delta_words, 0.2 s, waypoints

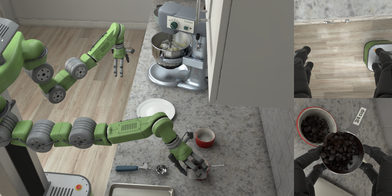R 157 1038 737, 53 81 -25, 57 -56 -61, 72, tips 19 -44 146, 18 44 146, -18 35 146, -18 -37 146. L -186 1105 1547, 3 100 1, -21 2 -98, 126, tips 18 74 147, 18 -74 147, -18 -74 147, -18 74 147. Camera 1136, -2 66 75, 100 3 0

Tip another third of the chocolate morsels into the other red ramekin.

R up 1 away 1 tipaway 0 close 14t500539489i500447481m500450477r500551477 L near 1 cw 1
